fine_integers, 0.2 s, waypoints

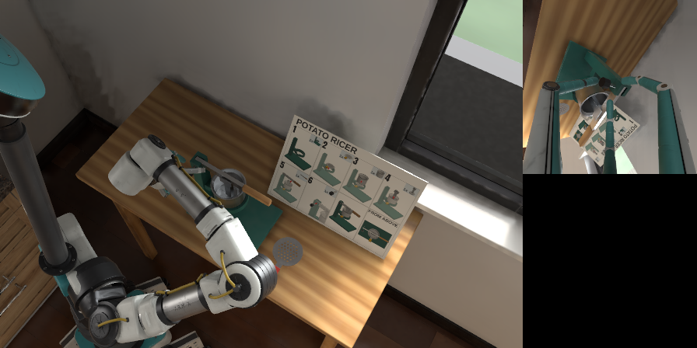R 439 47 247, 53 22 -82, 76 30 58, 52, tips 0 -32 199, 28 16 199, -28 16 199. Base. Camera 204 -647 1500, 28 40 -88, 81 -59 -1
43925,4661,24716,15228,22441,7123,5181,0,-3230,19925,2764,1630,19925,-2814,1630,19919,0,0,0

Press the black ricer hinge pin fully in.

44136,4733,24724,15230,22453,7125,5174,0,-3183,19921,2768,1645,19918,-2818,1645,19913,2,17,0
